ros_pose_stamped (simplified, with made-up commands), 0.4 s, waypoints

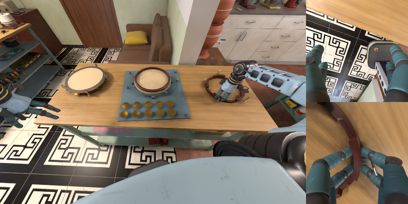R 384 -564 26, 0 0 -100, -57 82 0, 11, tips 19 -14 130, 19 13 130, -19 14 130, -19 -13 130. L 461 386 152, 0 0 -100, 0 -100 0, 112, tips 19 66 131, 19 -66 131, -19 -66 131, -19 66 131. Base. Head -18 54. Camera 122 -23 549, 55 -17 -82, -30 -95 0
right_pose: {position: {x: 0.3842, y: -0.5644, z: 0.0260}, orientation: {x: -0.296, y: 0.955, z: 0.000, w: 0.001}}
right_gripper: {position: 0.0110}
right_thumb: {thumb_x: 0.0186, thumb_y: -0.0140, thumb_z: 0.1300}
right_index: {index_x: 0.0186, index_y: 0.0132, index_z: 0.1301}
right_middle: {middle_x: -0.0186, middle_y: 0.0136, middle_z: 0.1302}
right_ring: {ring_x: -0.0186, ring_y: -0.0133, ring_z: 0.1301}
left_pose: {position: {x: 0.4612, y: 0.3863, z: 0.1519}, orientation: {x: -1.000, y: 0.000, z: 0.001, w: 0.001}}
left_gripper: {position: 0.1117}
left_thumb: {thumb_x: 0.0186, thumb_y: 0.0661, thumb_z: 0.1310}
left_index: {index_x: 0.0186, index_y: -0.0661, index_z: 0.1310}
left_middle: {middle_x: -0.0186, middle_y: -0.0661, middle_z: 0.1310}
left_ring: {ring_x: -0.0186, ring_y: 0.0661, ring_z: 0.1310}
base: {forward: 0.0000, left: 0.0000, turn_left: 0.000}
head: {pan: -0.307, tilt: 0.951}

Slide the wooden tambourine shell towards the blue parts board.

right_pose: {position: {x: 0.3761, y: -0.5535, z: 0.0258}, orientation: {x: -0.296, y: 0.955, z: 0.000, w: 0.002}}
right_gripper: {position: 0.0000}
right_thumb: {thumb_x: 0.0186, thumb_y: 0.0020, thumb_z: 0.1230}
right_index: {index_x: 0.0186, index_y: -0.0121, index_z: 0.1168}
right_middle: {middle_x: -0.0186, middle_y: -0.0117, middle_z: 0.1169}
right_ring: {ring_x: -0.0186, ring_y: 0.0116, ring_z: 0.1168}
left_pose: {position: {x: 0.4612, y: 0.3864, z: 0.1519}, orientation: {x: -1.000, y: 0.000, z: 0.001, w: 0.001}}
base: {forward: -0.0003, left: -0.0001, turn_left: 0.000}
